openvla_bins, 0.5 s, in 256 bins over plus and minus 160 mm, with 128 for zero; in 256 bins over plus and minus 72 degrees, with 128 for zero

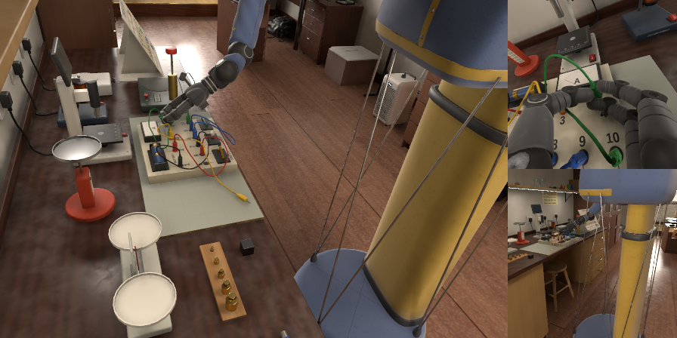R -297 -158 1196, -79 62 0, -23 -30 93, 0, tips 0 -9 159, 15 15 161, -15 2 158. Base. Camera 1431, 9 -80 -59

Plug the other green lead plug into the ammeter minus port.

133 125 131 129 129 127 0 128 133 125 128 124 126 128 125 126 128 128 128
